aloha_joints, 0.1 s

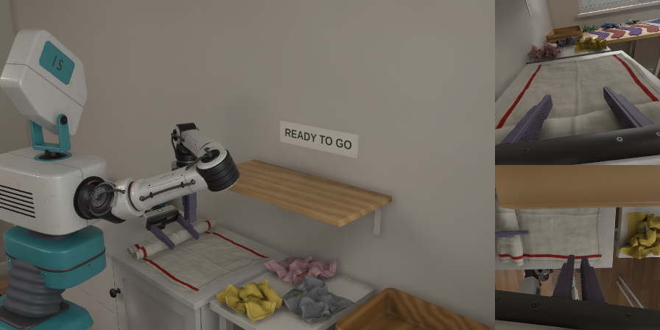R joints 145 66 -123 128 -63 93 79, 320 -280 239, 0 -1 -100, -39 -92 0, 13. L joints 57 17 -74 69 -51 54 -83, 456 -138 73, -21 -92 -34, -97 23 0, 100. Torso joints 301. Base. Camera -827 -1206 839, 81 51 -29, 53 -85 -1
[0.991, 0.298, -1.290, 1.210, -0.892, 0.935, -1.453, 0.78, 2.527, 1.157, -2.139, 2.235, -1.100, 1.624, 1.384, 0.10, 0.301, 0.000, 0.000, 0.000]

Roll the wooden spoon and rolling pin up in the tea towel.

[0.982, 0.278, -1.295, 1.200, -0.905, 0.919, -1.465, 0.78, 2.526, 1.156, -2.139, 2.234, -1.100, 1.624, 1.383, 0.10, 0.301, 0.000, 0.000, 0.000]
